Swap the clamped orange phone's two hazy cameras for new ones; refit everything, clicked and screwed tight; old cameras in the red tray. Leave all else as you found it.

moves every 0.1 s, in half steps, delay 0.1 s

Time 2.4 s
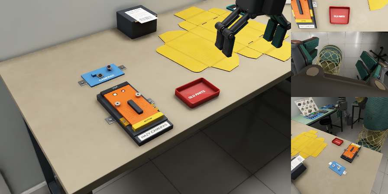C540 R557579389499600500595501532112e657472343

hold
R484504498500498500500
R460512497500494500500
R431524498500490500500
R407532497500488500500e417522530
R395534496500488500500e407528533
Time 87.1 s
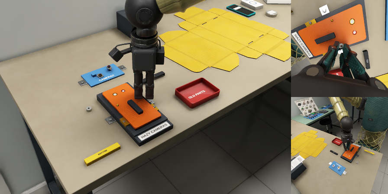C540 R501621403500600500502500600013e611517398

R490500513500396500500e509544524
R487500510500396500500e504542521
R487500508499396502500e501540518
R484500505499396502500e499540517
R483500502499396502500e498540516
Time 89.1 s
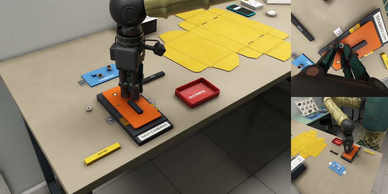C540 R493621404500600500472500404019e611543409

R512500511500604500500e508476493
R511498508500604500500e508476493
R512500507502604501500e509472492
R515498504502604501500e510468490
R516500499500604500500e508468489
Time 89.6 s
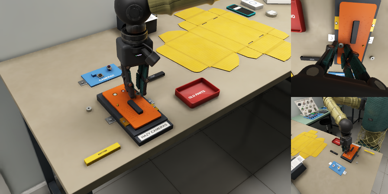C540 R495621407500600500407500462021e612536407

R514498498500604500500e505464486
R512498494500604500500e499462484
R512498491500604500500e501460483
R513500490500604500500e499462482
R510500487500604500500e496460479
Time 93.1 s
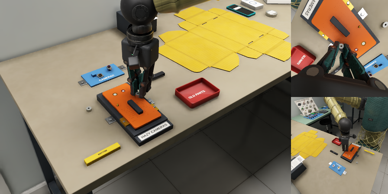C540 R498621407501600500408501538013e613530405

R483498499500396503500e496534512
R482498497499396502500e494532511
R483498492499396502500e493530510
R486502489499396502500e496530509
R488502489500396500500e494528508
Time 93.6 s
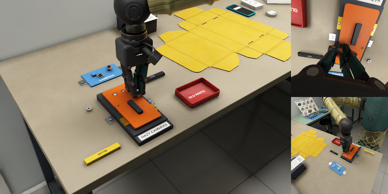C540 R494621407500600500418500443013e612539408

R491500486500396500500e495524506
R494490488500420500500e500510503
R496474495e503496500
R503466502500510500500e508482496
R511472508500544500500e514476495
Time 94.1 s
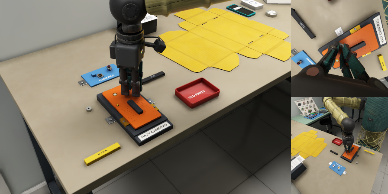C540 R493620404500600500479500402013e611543409

R519482515500568500500e518476496
R524492518500584500500e522478497
R527498518500592500500e525478497
R525500519500594500500e522474494
R525502519500594500500e519474495
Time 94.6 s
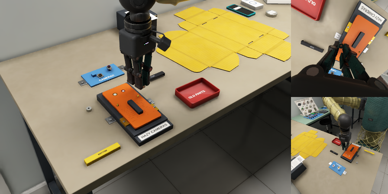C540 R498614408500600500424500435013e616537408

R525504519500594500500e519476495
R525502519500594500500e518476493
R525504519500592500500e516476492
R524506518501588498500e516476492
R524510518501586498500e513480492
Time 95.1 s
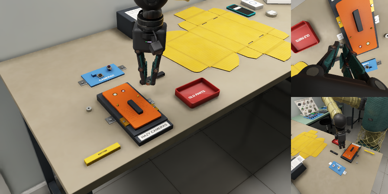C540 R505615414499600500402499519013e622530406

R521514519502582501500e510482493
R521522516500574500500e509486494
R516532509500556500500e501496498
R506544505500528500500e496510505
R502546501500510500500e492518507
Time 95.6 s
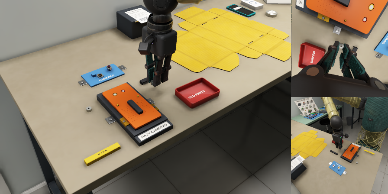C540 R511621418500600500438500578013e624526405

R500536500e495516506
R500520500
R500506500
hold
hold
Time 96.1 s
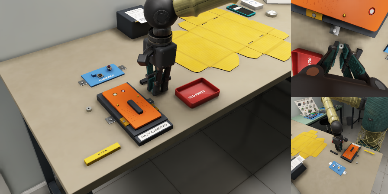C540 R511629418500600500442500581013e623530406

R498500499500500500515
hold
hold
hold
R501486498
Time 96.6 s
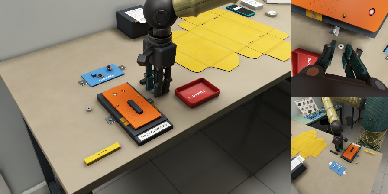C540 R511629418500600500442500581028e623530406

R500466497501502498500
R494450491501516498500
R487446478500536500500e493464482
R480454467500554500500e486462479
R477472460500566500500e474460475
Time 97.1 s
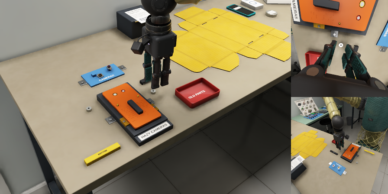C540 R509618415500600500458500591028e623523404

R474486455500572500500e466458472
R472494454500574500500e462460471
R474496455500576500500e461460468
R474496458500576500500e461460465
R474496455500574500500e458460463
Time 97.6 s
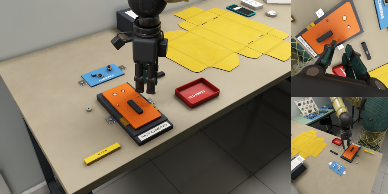C540 R502615403500600500526500597028e613512396

R474496455500574500500e457460460
R477504457500570500500e459466461
R479516464500560500500e460476467
R485526476500542500500e466490479
R493534490500520500500e479504494
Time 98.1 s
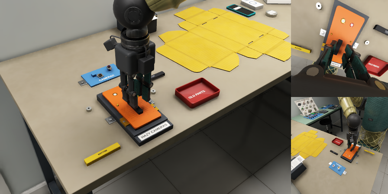C540 R496616393500600500576500565028e601502385

R500528497
R500512500
hold
hold
hold
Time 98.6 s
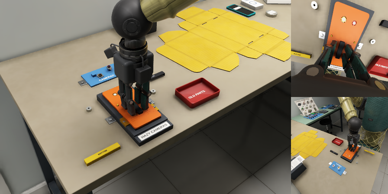C540 R495622391500600500581500558028e598503385

R500500500500500500479
hold
hold
hold
hold
hold
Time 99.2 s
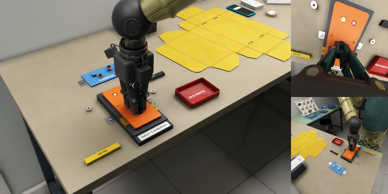C540 R495622391500600500581500558013e598503385

R500492500
R500476500
R500460500
R500456500
R484466505e500496497
R459470514e480510500
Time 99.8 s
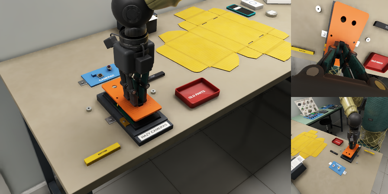C540 R495614392500600500581500558013e600500383

R436482522e454522498
R418498528e434536498
R409508531e424546498
R406508534e422550496
R406508534e420552492
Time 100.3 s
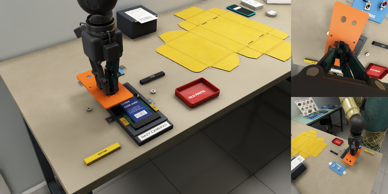C540 R474612399501600499581500559013e587508383

R407508533e421556488
R407510533e421562485
R409510534e419568481
R420518529
R436532522
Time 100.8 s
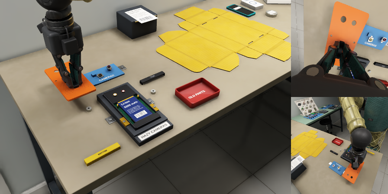C540 R452614407501600499581500558013e564525380

R458542516
R482550507
R496546502
R500534500
R501520498
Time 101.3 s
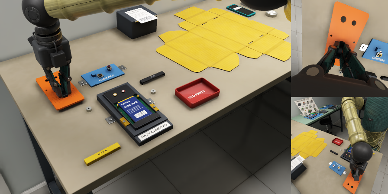C540 R442625411500600500581500558013e553538377

hold
hold
hold
R500500500500500500540
R500500500500500500540
R500500500500500500536
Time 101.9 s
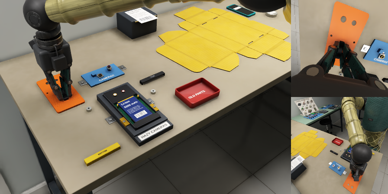C540 R442628411500600500581500559019e553539378

hold
hold
hold
R500488500
R503468500e507486500
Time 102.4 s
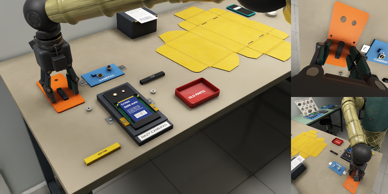C540 R442628411500600500581500559055e553539378

R514450495e519470505
R532446487498500499500e534454508
R557456478495500496500e552442514
R577476468494500495500e566440522
R591488463492500494500e576442525
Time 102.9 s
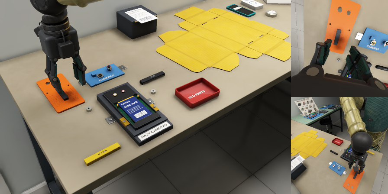C540 R451616407502600498581500559055e561529379

R595494461492500494500e577448524
R595494461492500494500e577452521
R596494460492500494500e577456518
R596494460492500494500
R596494460490500493500
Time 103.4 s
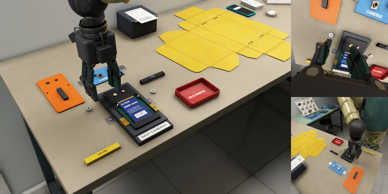C540 R477614396506600492581500559055e582514385

R591498463490500493500e568472514
R583508467492500494500e561484516
R559522475494500495500
R527536488
R505534496
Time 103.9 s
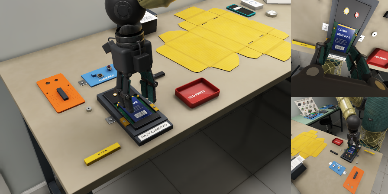C540 R497617388510599486581500559055e599507388

R500518500
hold
hold
hold
R499506502
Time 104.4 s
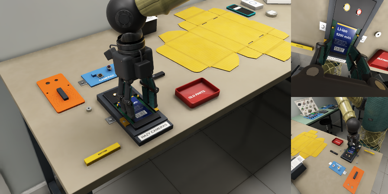C540 R497620388510598486581500559055e598508389

R500510500
R500512500
R498510499
R500508500
R500508500
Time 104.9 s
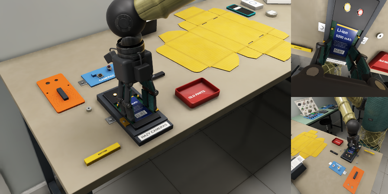C540 R497622388510598486581500559055e597509389

R500510500
hold
R500508500
hold
R500508500500500500490
hold
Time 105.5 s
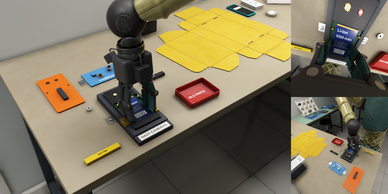C540 R497623388510599487581500559055e597509389

hold
R500508500498500499500
R500506500
R500496500
R500484500498500499490e508500503
R498470499
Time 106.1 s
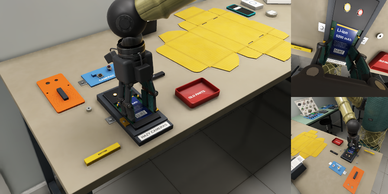C540 R497623388510599486581500559052e597509389

R496466495
R479468484
R459472474
R440484460e450502480
R428496450e437512477
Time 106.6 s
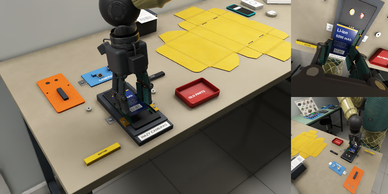C540 R493615385510598486581500559052e595506386

R423506446e428514473
R426510449e431516472
R439520458e440520480
R456534469e454526488
R476546485e471526498
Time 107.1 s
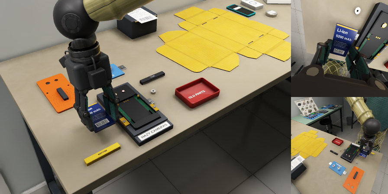C540 R473616372511598486581499559052e577511379

R492548497e484524505
R502538501
R503526500
R501512498
hold
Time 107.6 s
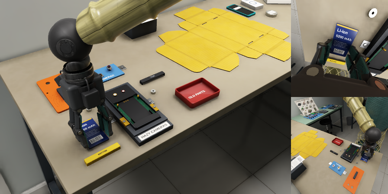C540 R470627370510598486581500559052e572516380

hold
hold
R500502500500500500510
R500502500500500500508
hold
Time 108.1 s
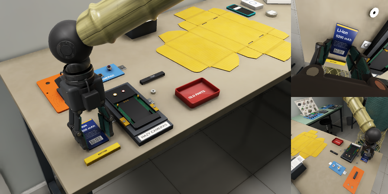C540 R470628370510598486581500559057e572516380

hold
R500486500
R500466500
R500452500
R500448500e514480495
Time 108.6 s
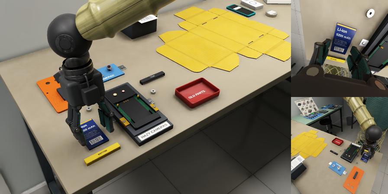C540 R470623370510598486581500559060e573515379

R500462500e511488498
R500482500
hold
hold
hold
